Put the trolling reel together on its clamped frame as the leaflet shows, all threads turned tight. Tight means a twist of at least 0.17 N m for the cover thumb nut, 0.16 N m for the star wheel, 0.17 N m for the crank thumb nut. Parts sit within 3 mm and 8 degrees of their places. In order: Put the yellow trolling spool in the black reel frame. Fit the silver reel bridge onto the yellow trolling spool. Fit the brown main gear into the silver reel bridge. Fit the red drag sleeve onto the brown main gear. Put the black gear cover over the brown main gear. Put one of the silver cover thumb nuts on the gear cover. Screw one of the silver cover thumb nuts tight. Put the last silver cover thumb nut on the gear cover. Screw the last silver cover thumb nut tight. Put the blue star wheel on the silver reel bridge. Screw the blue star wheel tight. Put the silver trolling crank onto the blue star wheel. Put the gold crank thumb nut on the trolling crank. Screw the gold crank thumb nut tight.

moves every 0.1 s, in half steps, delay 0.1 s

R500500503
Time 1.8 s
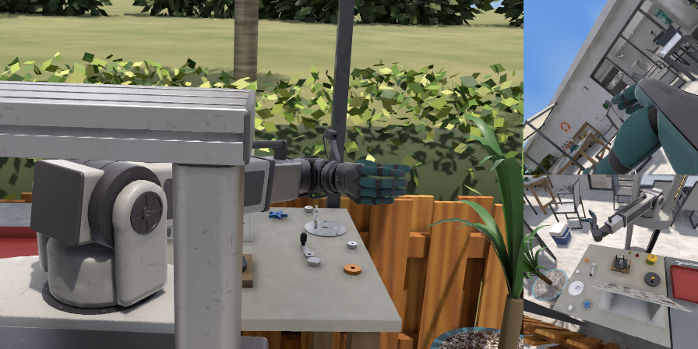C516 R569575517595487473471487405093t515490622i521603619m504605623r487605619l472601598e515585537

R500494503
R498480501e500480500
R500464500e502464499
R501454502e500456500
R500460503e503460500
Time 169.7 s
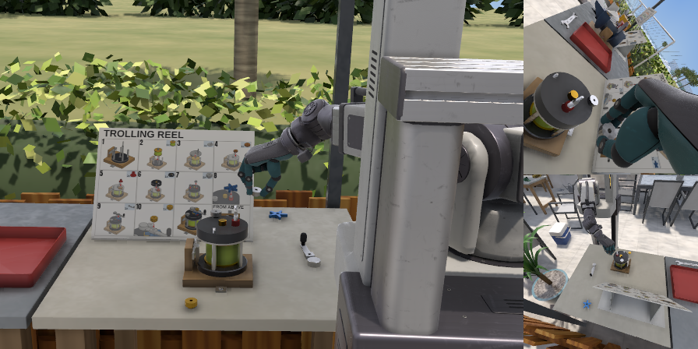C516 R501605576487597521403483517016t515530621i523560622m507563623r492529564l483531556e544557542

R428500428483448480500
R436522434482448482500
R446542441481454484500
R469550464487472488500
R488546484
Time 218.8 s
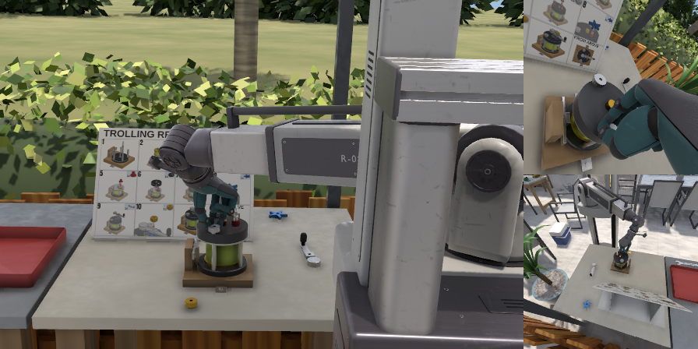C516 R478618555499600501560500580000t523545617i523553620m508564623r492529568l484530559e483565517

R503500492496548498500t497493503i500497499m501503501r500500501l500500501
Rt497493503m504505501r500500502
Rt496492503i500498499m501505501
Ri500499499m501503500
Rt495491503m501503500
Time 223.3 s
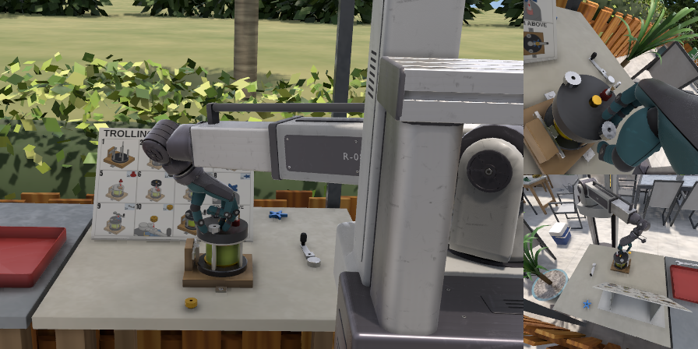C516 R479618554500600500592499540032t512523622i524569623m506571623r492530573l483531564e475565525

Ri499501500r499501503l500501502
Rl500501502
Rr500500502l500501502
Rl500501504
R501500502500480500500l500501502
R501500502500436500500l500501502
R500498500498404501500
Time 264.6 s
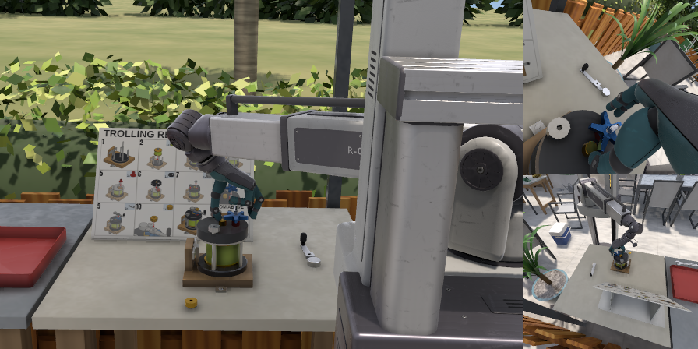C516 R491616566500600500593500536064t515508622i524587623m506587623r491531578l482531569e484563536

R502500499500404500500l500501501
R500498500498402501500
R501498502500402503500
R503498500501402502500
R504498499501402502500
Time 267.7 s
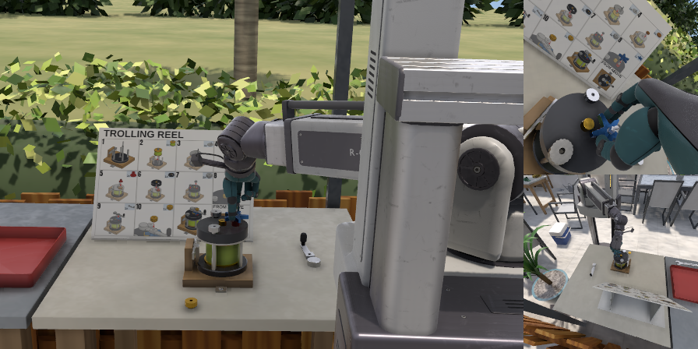C516 R489615565499600501504500600029t517529619i522571623m511576623r492530572l484531562e510562520

Rt499482502i501514500m495510499r500501503
Rt498485502i501511500m495510499r500501503l499500504
Rt498492501m496507500r499501503
Rm499501500l500501503
Rt499499500m501498501l500502504
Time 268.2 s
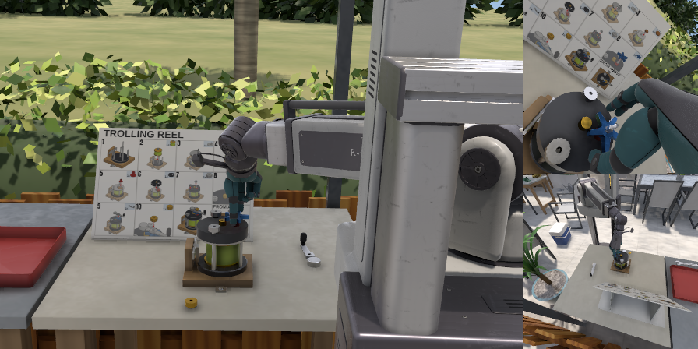C516 R490615566500600500505500600062t516510622i523586623m506588622r492531576l483531566e511562520

Rl500501502
Rl500501502
hold
hold
R501500502500472500500
R503500500499426498500l500500501
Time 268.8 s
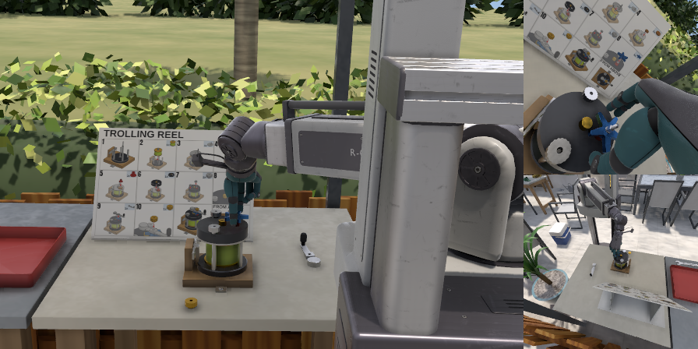C516 R490615566500600500505500600064t515508622i523587623m506587623r491532579l482532570e510562520

R504500502499402498500
R504498502498400501500
R504498502500400503500
R504498505500398503500
R504498505498398501500t500503500i500498500m500497500
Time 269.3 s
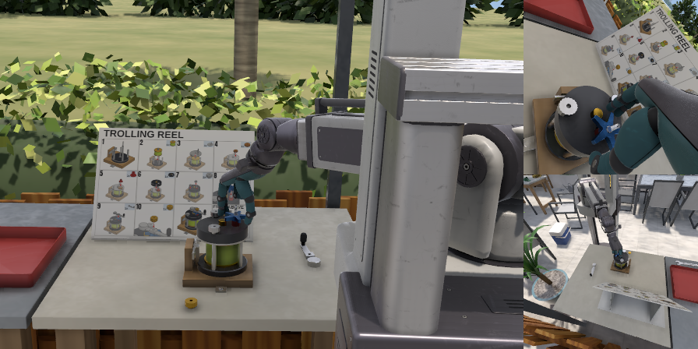C516 R490616565502600500430502571064t515508622i523587623m506587623r491532579l482532570e526562528

R501498504498396501500t500506500i500495500m500494500
R500498503500408503500t500509500i500492500m500491500
R501498504498450504500t500510500i500490500m500490500
R503498503t499496500i500490500m500494500
Ri500496500m500494500
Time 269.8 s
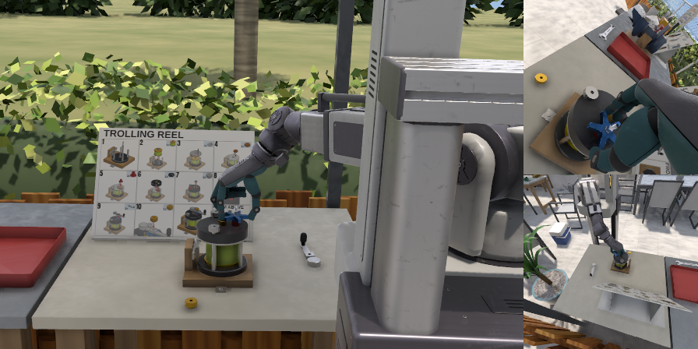C516 R491615565500600501400500499048t517513623i523577623m506577623r491532579l482532570e530562547

R500500503500514500500t498502499i500497499m500497499
R501500502499554498500t501519497i499490498m500491497r501499496l501500498
R503500500500572500500t501521497i499490499r501499497
R504498505501544502500t501510499i500501501m499497499r500499498l500500499
Rt499489501i501514501m499506500r500500501l500501502
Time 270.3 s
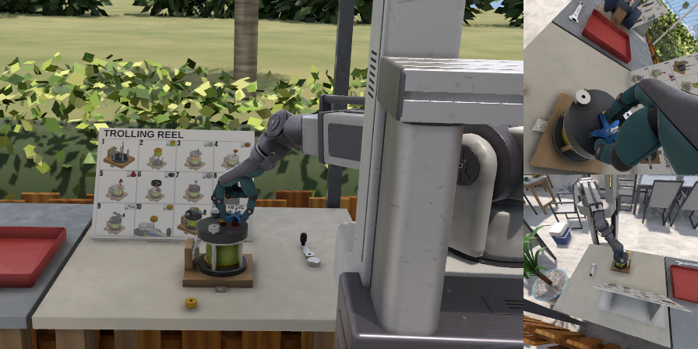C516 R490615565501600500404501529032t516524621i523568622m508576623r492531577l483532568e530562539

Rt499482502i501519501m499510500
Rm498509500l500501502
R503500500l500500502
Rm499502500
Rm500499500
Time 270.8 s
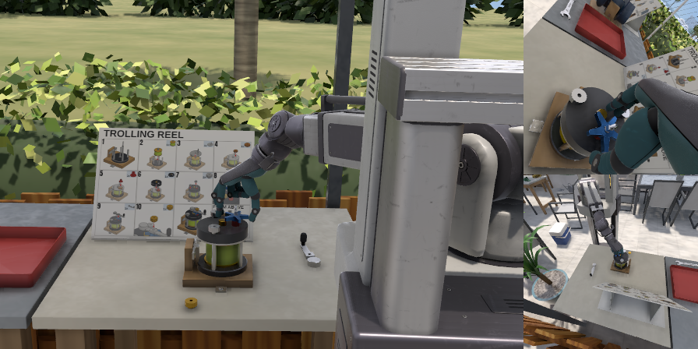C516 R490615565501600500407501535063t515509622i524587623m507588623r492531578l482532570e530562538

hold
hold
R501482502
R501464502
R501454502
R503454503
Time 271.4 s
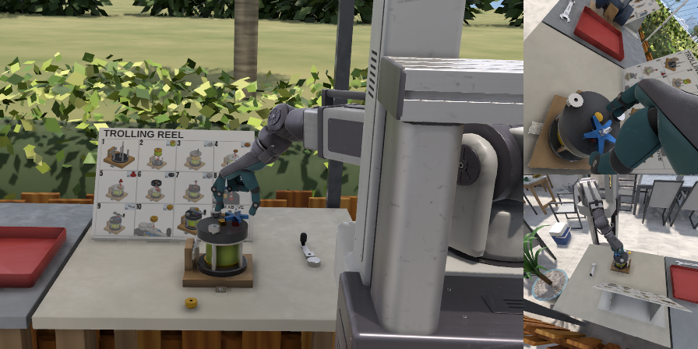C516 R490610565501600500406501535063t515508622i524587623m507587623r492531578l482532570e530559538

R503472503
R501492502
hold
hold
R512500524512506511500t500502500i500502500m500498500
R522502547525512523500t500506500i500499500m500495500
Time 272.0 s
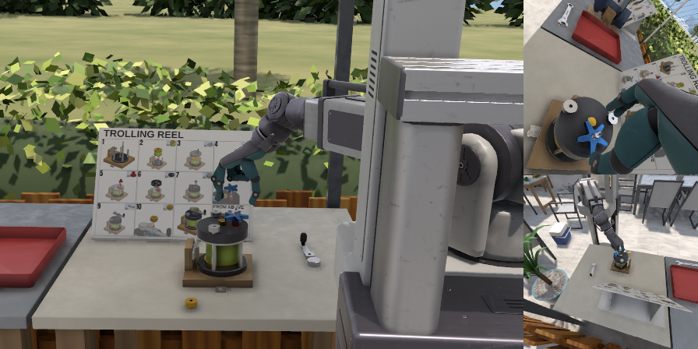C516 R490605565501600500406501535063t515508622i524587623m507587623r492531578l482532570e530554538

R532514565532516528500t500509500i500495500m500492500
R541528578533518527500t500510500i500491500m500490500
R549536585526518518500i500491500m500494500
R553540583513518510500t500505500i500491500m500494500
R559544578505518503500t500504500i500496500m500496500
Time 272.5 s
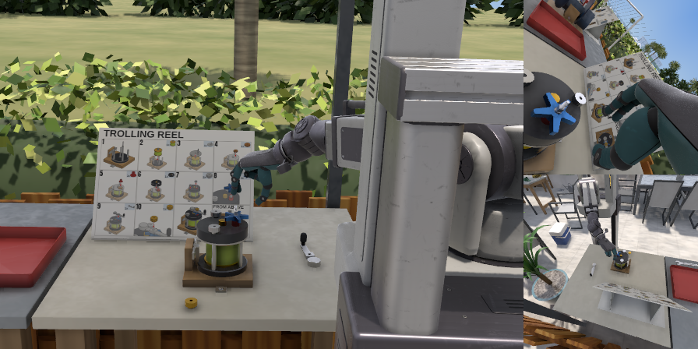C516 R497609581483595524414473543046t515518622i524580623m507577623r492531578l482532570e543566539

R564546569500518500500i500497500
R571548561495520497500t500498500i500498500
R575550554489520493500t500501500
R577550544477520488500
R577552537463520484500i500499500
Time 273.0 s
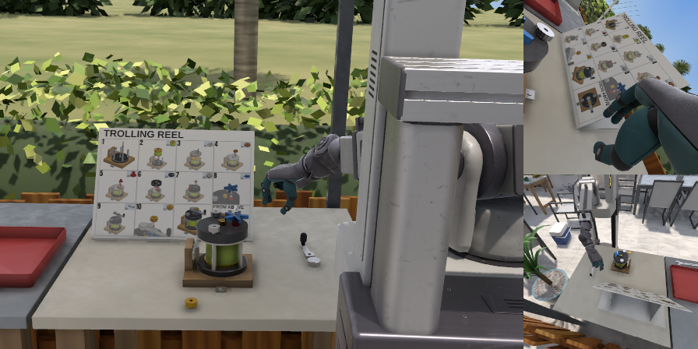C516 R516623601487596527424473559036t515521622i524573623m507572623r492531578l482532570e553576552

R565546526463516484500
R548538516470512486500
R528522508482506492500
hold
hold
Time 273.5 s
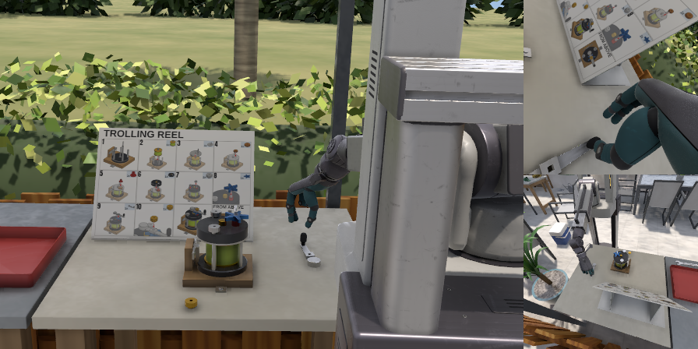C516 R531634606500600500430500572034t515523622i524572623m507572623r492531578l482532570e558578565

hold
hold
hold
R507524505
R512548505
R510554505
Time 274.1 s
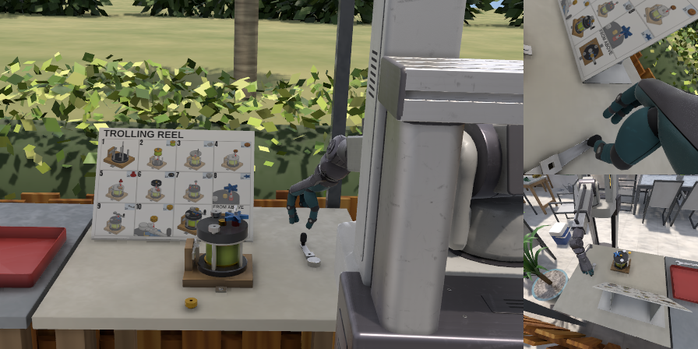C516 R532636607500600500430500572034t515523622i524572623m507572623r492531578l482532570e559580566

R505544503
R504526502
R503508500
hold
Rt500503500i500496500m500497500
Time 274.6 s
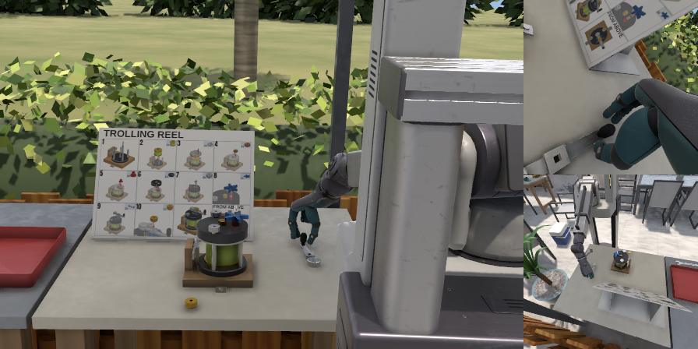C516 R533645607500600500430500572034t515523622i524572623m507572623r492531578l482532570e560588567

Rt500506500i500493500m500494500
Ri500492500m500494500
Rt500506500i500492499m500494500
Rt500506500i500493499m500494500
Rt500505500i500495499m500494500
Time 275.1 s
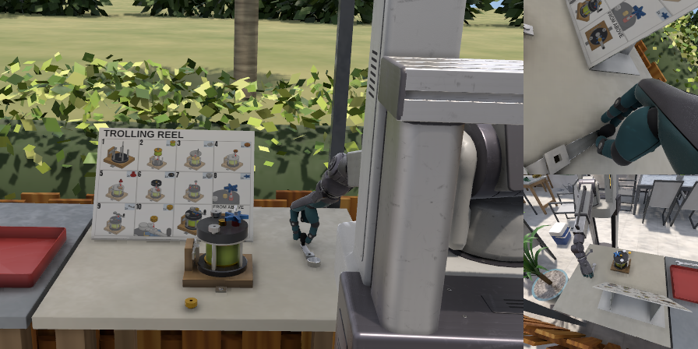C516 R533645607500600500430500572020t515529622i524563623m507566623r492531578l482532570e559588567

Ri500497499m500494499
Rt500500499i500496499m500494499
Rt500503499i500502501m500499500
Rt500508497i499501500m499498499r500500498l500500499
Rt501514496i499498500m499496498r500499496l501499496
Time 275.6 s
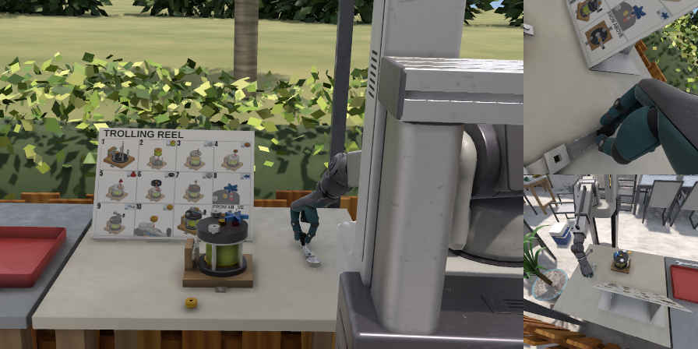C516 R533645607500600500430500572012t515532622i524558622m507559623r492531578l482532570e559588567

Rt501513495i499496499m499494497l502499496
Rt501511496m500493497r500499496l502499496
Rt501511496i499495499m500492497r500499496l502499496
R503500500500502500500r500499496l501499496
R508498501500508500500r500499496l501499496
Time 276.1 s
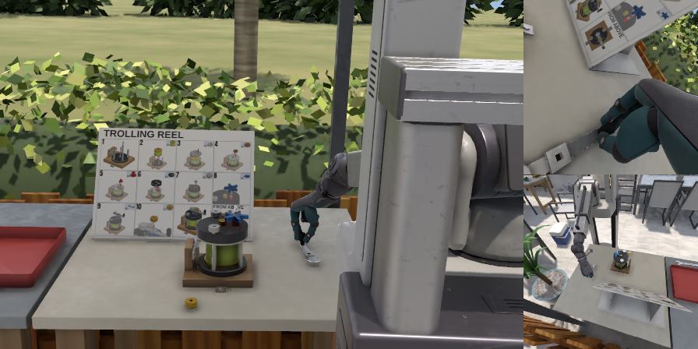C516 R533645607500600500431500572009t515535622i523559622m506560623r492530573l484530564e559588567

R515498503501516502500m500493497r500499496l500500497
R525498505501524502500r500499496l500500498
R531498502500532500500r500499496l500500498
R534498500500536500500t500511496r500499496l500501498
R534498497500536500500
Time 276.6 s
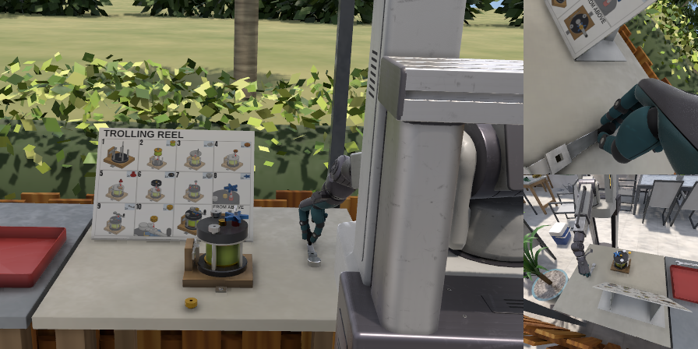C516 R538645607500600500447499585009t515535622i523559622m506559623r492528568l483530559e561588563

R534500497500534500500
R533500495500534500500r500501498l500500499
R533498493500536497500
R532498488500536497500
R531500487500534500500r499501498
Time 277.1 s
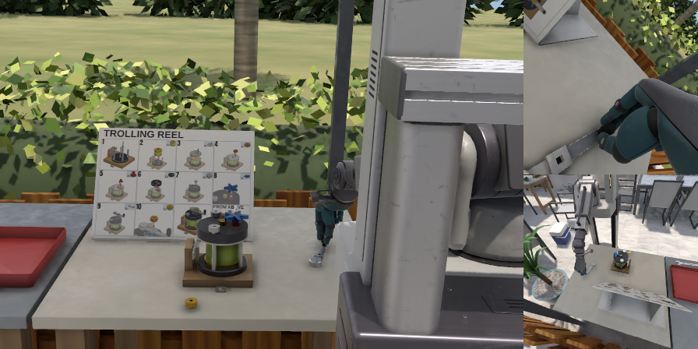C516 R547645606500600500478500598009t515535622i523559622m506559623r492528565l483531557e562587557

R529500485500536500500
R528500484499536498500
R527500482499534498500
R526500481499534498500
R526500478500536500500
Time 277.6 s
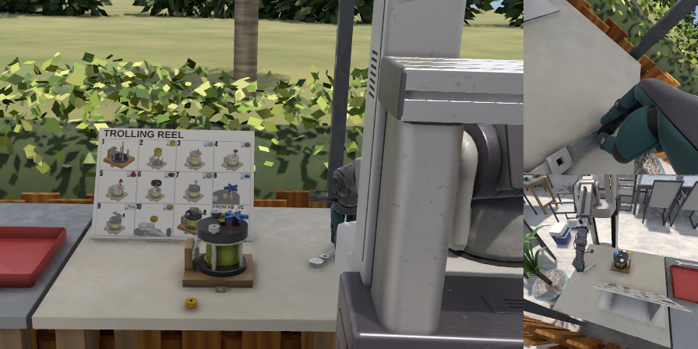C516 R554645602500600500508500600009t515535622i523558622m506559623r492529564l483531556e561587551

R525500476500536500500
R522500476499536498500
R520500475499536498500
R519500473499534498500
R515500471499536498500
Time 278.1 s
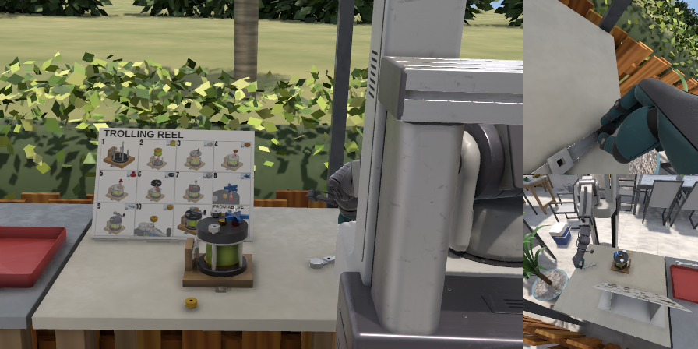C516 R561645594500600501544499590009t514535622i523558622m506559623r492529564l483531556e559587545

R514500470500536500500
R514500470500534500500t502511497m499492497
R511500470497534500500
R508500469497536500500
R505500469499534498500
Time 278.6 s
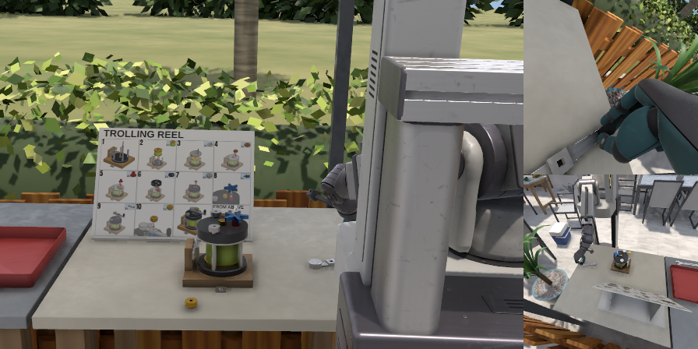C516 R564645586500600501568499573009t514534622i523558622m506559623r492529564l483531556e555586541

R503500476499528498500
R503500482497520500500t502509497i500497499m500495497r500500499
R501500492498512501500t501503499i500499500m500498499
Rt500499500i500501500m500501500r499500500
Rr499500500
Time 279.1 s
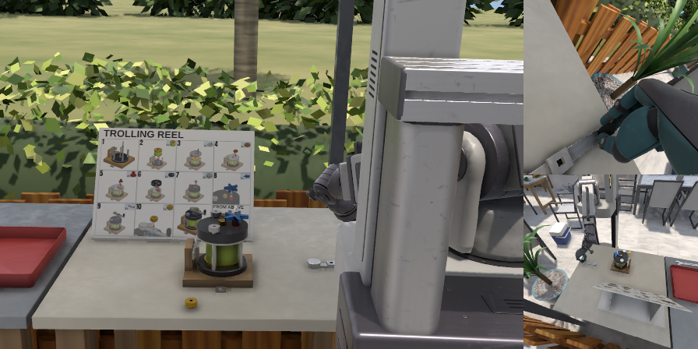C516 R565645580500600501583499556010t515534622i524558622m506560623r492529564l483531556e551586540

Rt500499500i500501500m500501500r500501500
Rt500499500i500501500m500501500r500500499
Rt500497500i500503501m500503500
Rt500494500i500507501m500507500r500500503l500500503
Rt501492500i500510501m500509500r500499506l500500509
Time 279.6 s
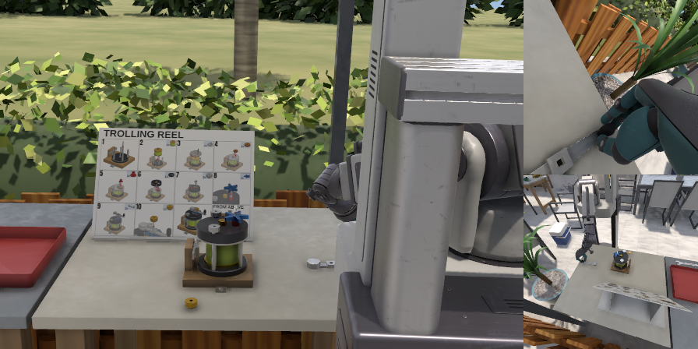C516 R564645580500600500583500555015t514532622i523561623m506562623r492529564l483531556e551586540

Rt501493500i500509500m500508500r500501509l500500506
Ri500505500l500501509
Ri500502499m501502499r500502505
Rl500501503
Rr500501503l500501502
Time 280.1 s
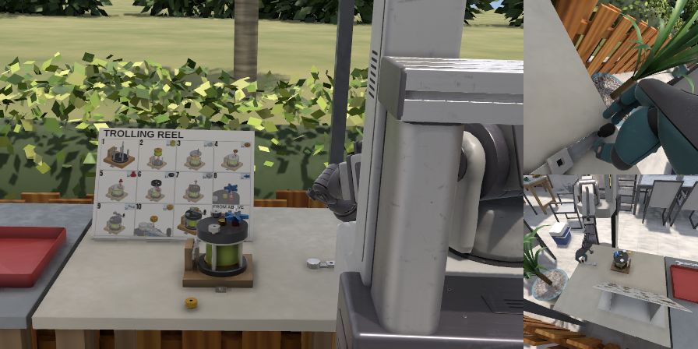C516 R564645580500600500583500556033t515523622i524571623m506572623r492530576l482531568e551586540

R501498502l500501502
R501486502l500501503
R503474500
R503470500
R501472502
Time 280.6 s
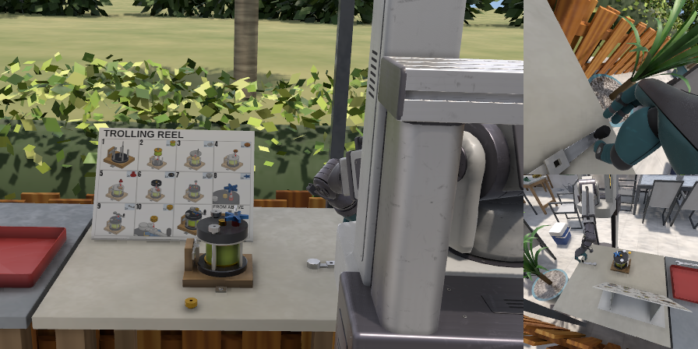C516 R565641580500600500583500556034t515523622i524572623m507572622r492531578l482532570e551584540

R501482502
hold
hold
hold
hold
R499494514500482497500
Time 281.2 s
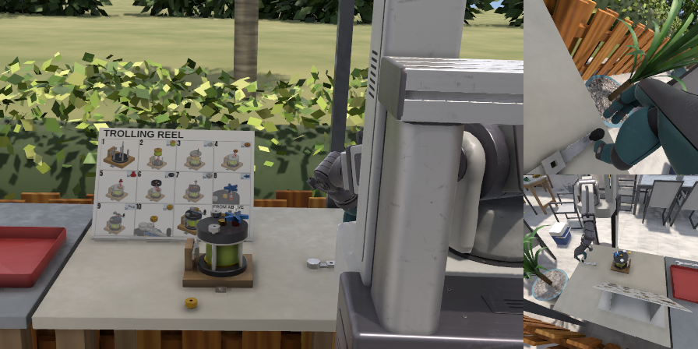C516 R564638580500600500583500556034t515523622i524572623m507572622r492531578l482532570e552581539

R496490530503462495500
R494490542506448495500
R492492549509440495500
R495494552509436495500
R493496551510434497500
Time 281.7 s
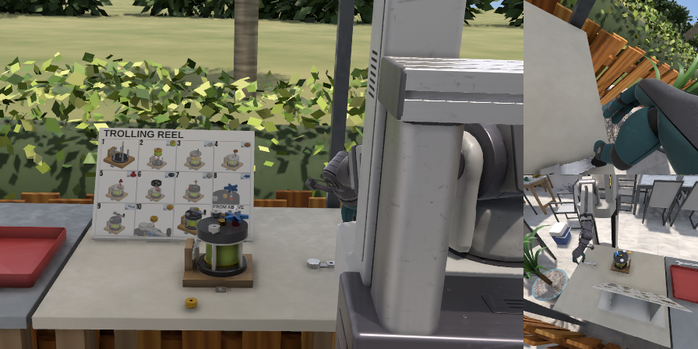C516 R563636590504600505553494585034t515523622i524572623m507572622r492531578l482532570e555580539

R495496546511434498500
R497496539511436498500
R499498530511440501500
R501498523510442502500
R505498515510446502500
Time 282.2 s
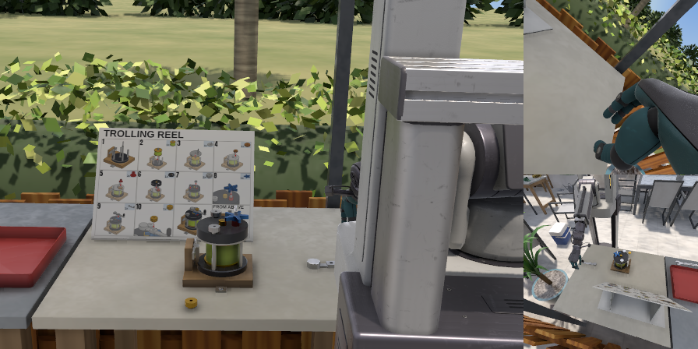C516 R561635600500599515496485599034t515523622i524572623m507572622r492531578l482532570e568582542

R508500509510448502500
R508502503508448503500
R506502495508444506500
R507500486509438508500
R510500478509434508500
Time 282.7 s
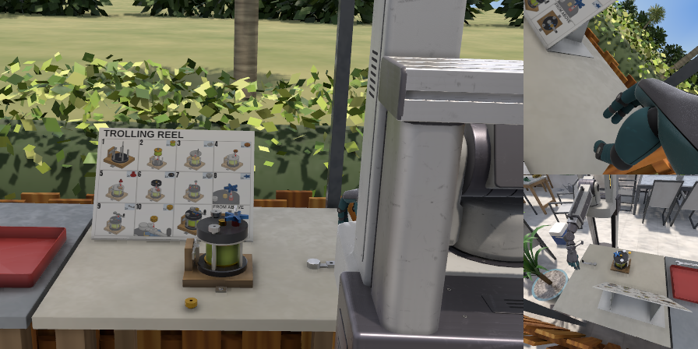C516 R561636601488597520448477582034t515523622i524572623m507572622r492531578l482532570e583584546

R512500468508434509500
R513500460505434512500
R513502454505432512500
R515502453502434511500
R514502451501436510500
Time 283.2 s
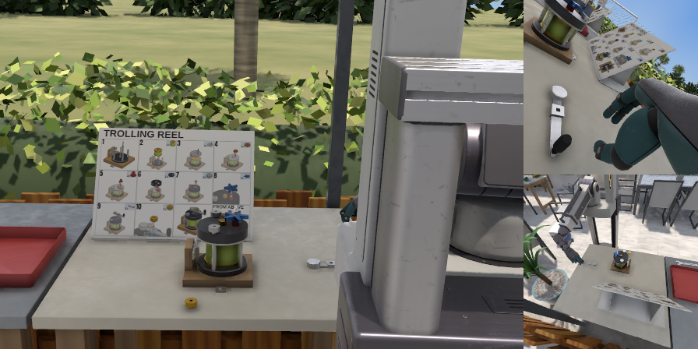C516 R563635590469594514412466535034t515523622i524572623m507572622r492531578l482532570e599588553

R512502458499446508500
R510502465498458507500
R506502479497476505500
R503500495497492503500
hold
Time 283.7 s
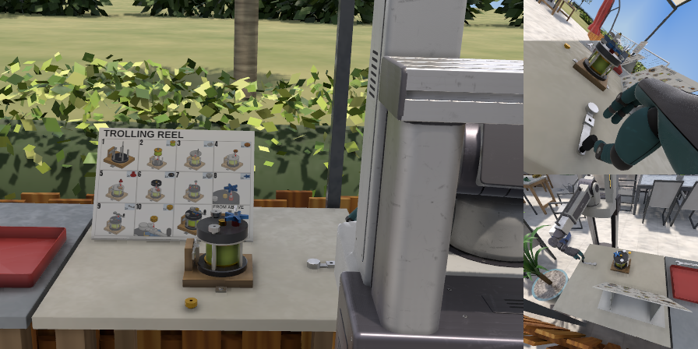C516 R565636581461592502408461501034t515523622i524572623m507572622r492531578l482532570e606592560

hold
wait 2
R500502500
R498502501
hold
hold
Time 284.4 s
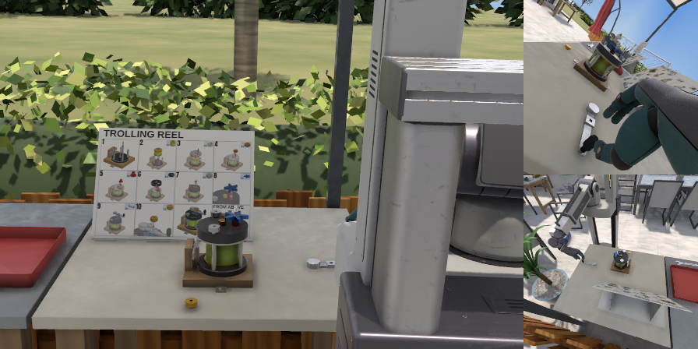C516 R565636580461592501408461501034t515523622i524572623m507572622r492531578l482532570e606592561

hold
R503508500500492500500
R503516500499484498500
R500528500499486498500
R500538500500492500500
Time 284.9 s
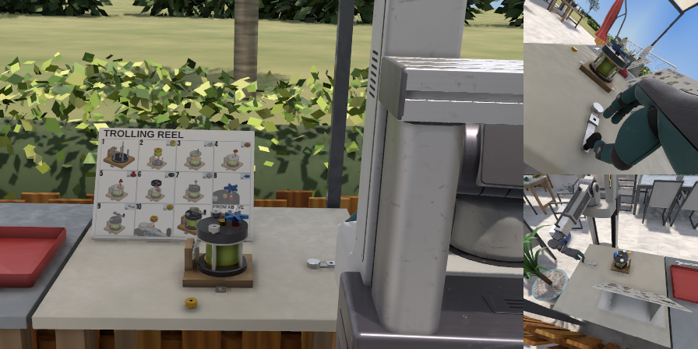C516 R565638580461592498408461494034t515523622i524572623m507572622r492531578l482532570e605593563

R500540500500496500500
R501534502
R501520502
hold
hold
